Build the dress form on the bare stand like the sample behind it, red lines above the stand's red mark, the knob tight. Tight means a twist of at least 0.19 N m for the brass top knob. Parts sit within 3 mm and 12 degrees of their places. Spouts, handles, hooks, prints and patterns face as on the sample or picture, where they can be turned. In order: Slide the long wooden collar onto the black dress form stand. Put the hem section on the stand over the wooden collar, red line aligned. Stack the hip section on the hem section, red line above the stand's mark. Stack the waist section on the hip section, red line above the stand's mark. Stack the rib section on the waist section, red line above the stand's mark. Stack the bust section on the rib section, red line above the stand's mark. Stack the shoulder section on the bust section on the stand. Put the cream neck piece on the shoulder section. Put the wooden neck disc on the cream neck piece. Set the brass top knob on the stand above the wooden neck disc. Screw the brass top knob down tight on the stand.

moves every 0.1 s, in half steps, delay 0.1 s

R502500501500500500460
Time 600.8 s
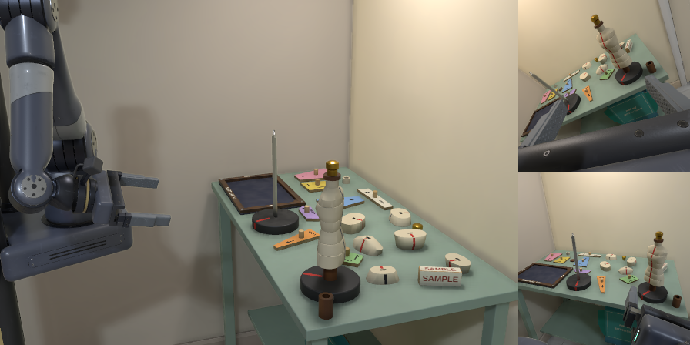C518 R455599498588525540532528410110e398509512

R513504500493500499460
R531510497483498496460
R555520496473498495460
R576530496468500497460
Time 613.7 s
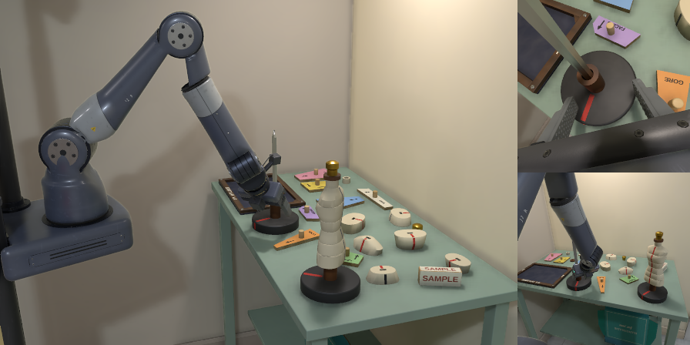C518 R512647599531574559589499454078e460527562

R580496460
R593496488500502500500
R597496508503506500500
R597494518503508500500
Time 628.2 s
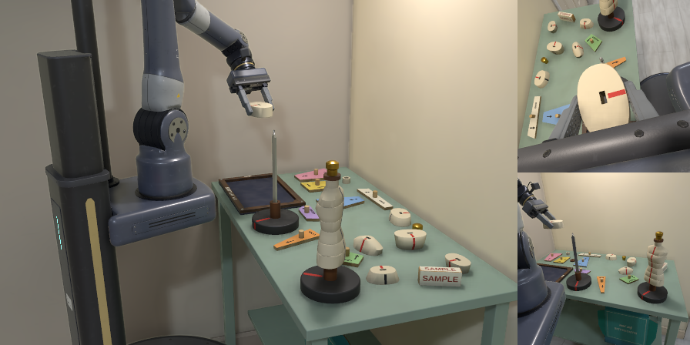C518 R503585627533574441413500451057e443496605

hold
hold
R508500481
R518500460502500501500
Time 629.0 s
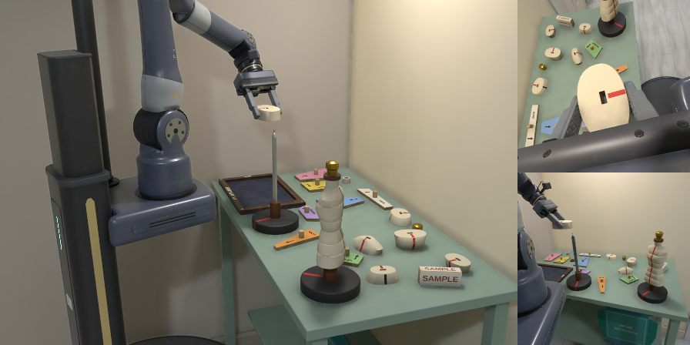C518 R509586615531575441413498451057e440496600

R519514458
R512526476
R505530491
R500530497
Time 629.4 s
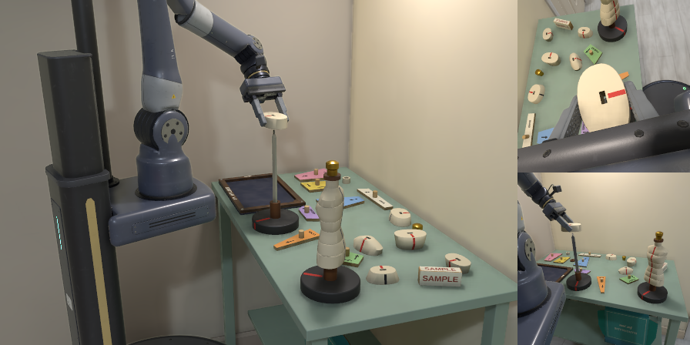C518 R512590609531575441413497451057e442496601

R500528500
R500528500
R500534500
R500542500
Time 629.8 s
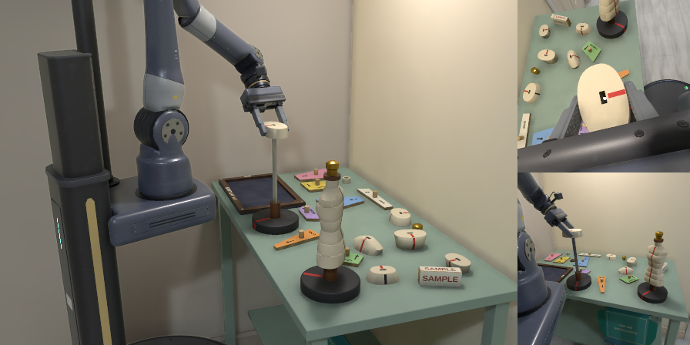C518 R512597609531575441413498451057e446496605

R499564502502500501500
R499582502
R499594502
R499598502
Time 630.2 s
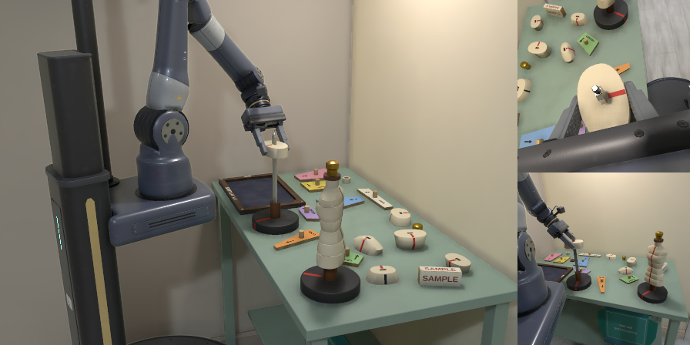C518 R512613609531575441413497451057e458499614

R499600502
R499600502
R499592502
R499578502
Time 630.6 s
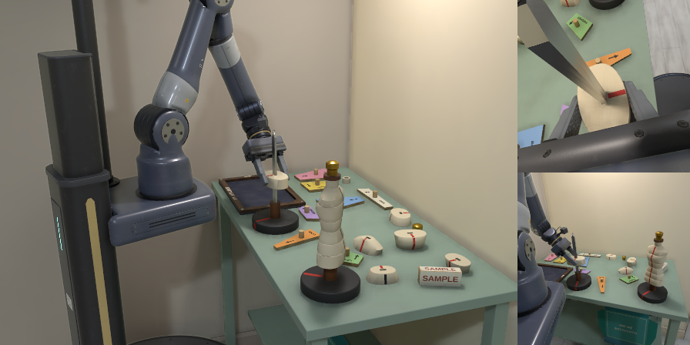C518 R512634609531575441413497451057e476510629

R499556502
R497534500
R497516500
hold
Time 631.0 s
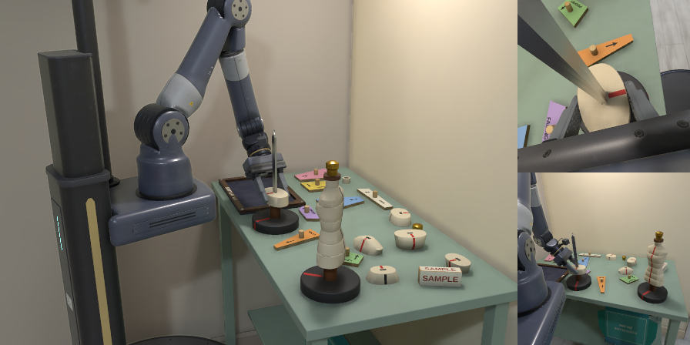C518 R512642609531575441413498451057e483516635

hold
R499504502502500504524
hold
hold
hold
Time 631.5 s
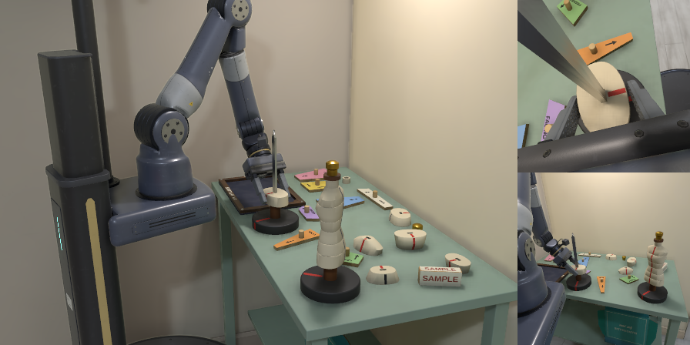C518 R512643609530575442413497451074e483516634

hold
hold
R494492508
R487480525500496500500
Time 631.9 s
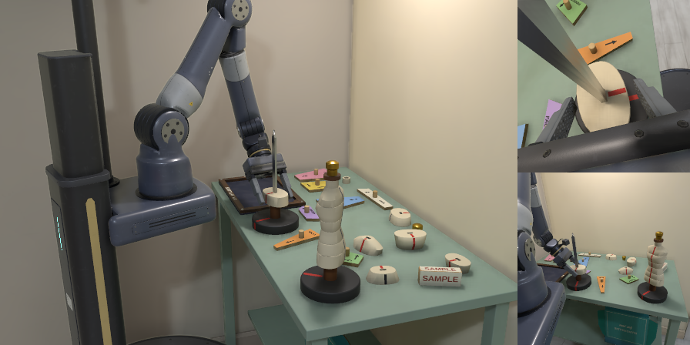C518 R512643609530576442413497451081e482516634

R486462545502490501500
R490446562503480503500
R506446568504472501500
R527458561506466502500
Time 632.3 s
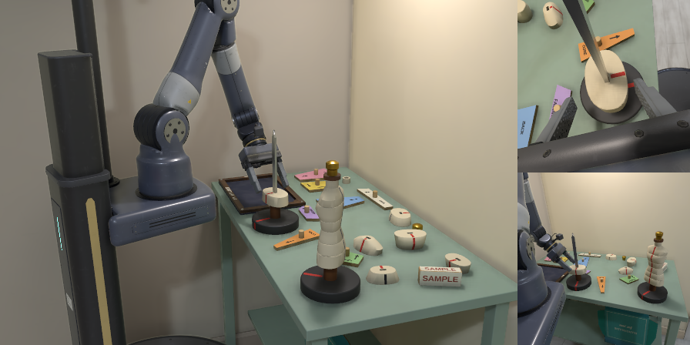C518 R509634620536577447419497442081e470508633

R547474547506462502500
R558486533506462502500
R562494520503462503500
R565498512503462503500
